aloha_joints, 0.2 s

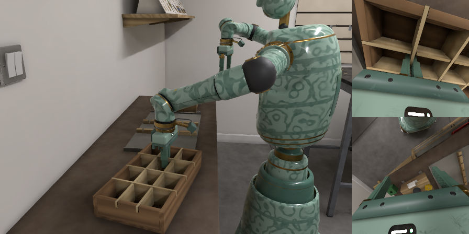R joints 115 46 -86 127 -112 117 -137, 376 -167 248, 0 0 -100, 0 100 0, 110. L joints 81 97 -93 102 110 -80 35, 339 558 45, 1 0 -100, -13 99 0, 5. Torso joints 282. Base. Camera -68 1288 497, 43 -84 -33, -89 -45 0
[1.406, 1.701, -1.623, 1.789, 1.927, -1.396, 0.619, 0.05, 2.002, 0.805, -1.509, 2.221, -1.955, 2.037, -2.390, 1.00, 0.282, 0.000, 0.000, 0.000]

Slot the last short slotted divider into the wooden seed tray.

[1.401, 1.695, -1.628, 1.783, 1.922, -1.384, 0.614, 0.28, 2.002, 0.805, -1.509, 2.221, -1.955, 2.037, -2.390, 1.00, 0.282, 0.000, 0.000, 0.000]
